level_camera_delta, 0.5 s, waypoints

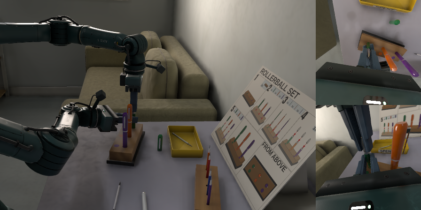R -63 468 984, 88 19 43, 44 -1 -90, 13. L -61 427 985, 0 100 0, -2 0 -100, 11. Base. Camera 548, 2 39 92, 100 -5 0

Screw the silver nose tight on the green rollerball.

R500500499499500500488 L500500500500500500512 B500500500
